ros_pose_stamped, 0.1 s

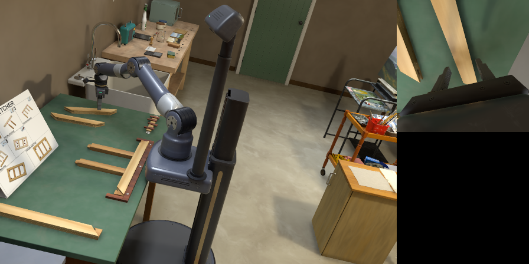R 568 -412 53, 0 0 -100, 37 -93 0, 62. Base. Camera -11 1493 1002, -1 -89 -46, -98 -9 20
pose: {position: {x: 0.5682, y: -0.4118, z: 0.0529}, orientation: {x: 0.982, y: 0.190, z: -0.001, w: 0.001}}
gripper: {position: 0.0620}
base: {forward: 0.0000, left: 0.0000, turn_left: 0.000}

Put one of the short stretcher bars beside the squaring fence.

pose: {position: {x: 0.5693, y: -0.4127, z: 0.0465}, orientation: {x: 0.982, y: 0.190, z: 0.000, w: 0.000}}
base: {forward: 0.0002, left: 0.0001, turn_left: 0.000}
